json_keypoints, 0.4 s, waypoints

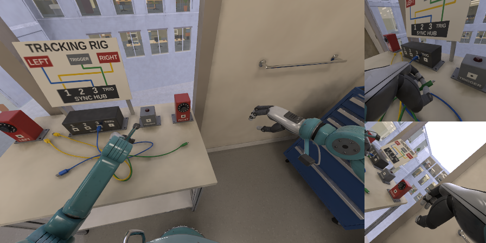R 468 -283 217, 52 24 -82, 65 51 56, 29, tips 15 25 124, 24 69 125, 6 69 125. L 492 250 72, 51 -22 -83, -36 -93 2, 0, tips 19 -39 105, 18 -59 107, 6 -45 62. Base. Head 0 46. Camera 130 0 571, 69 0 -72, 0 -100 0
{"right": {"points": [405.6, -311.9, 315.5, 451.7, -294.9, 203.4, 483.5, -270.3, 230.7], "thumb": [14.8, 25.1, 124.4], "index": [23.7, 68.6, 125.2], "middle": [6.1, 68.6, 125.0]}, "left": {"points": [430.6, 275.8, 172.0, 488.8, 240.6, 72.7, 496.0, 259.3, 72.3], "thumb": [18.5, -38.6, 105.4], "index": [18.2, -59.4, 107.3], "middle": [6.2, -45.2, 62.3]}, "base": [0.0, 0.0, 0.000], "head": [0.001, 0.802]}

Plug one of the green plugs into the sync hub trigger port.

{"right": {"points": [405.5, -312.0, 315.1, 451.5, -295.1, 202.8, 483.6, -270.4, 230.4], "thumb": [14.8, 25.2, 124.4], "index": [23.7, 68.5, 125.3], "middle": [6.3, 68.7, 125.3]}, "left": {"points": [440.5, 349.9, 176.5, 504.9, 334.9, 75.9, 506.1, 354.8, 75.6], "thumb": [20.5, -57.7, 92.2], "index": [22.3, -40.4, 95.8], "middle": [6.3, -44.4, 62.9]}, "base": [0.0, 0.6, 0.000], "head": [0.009, 0.801]}
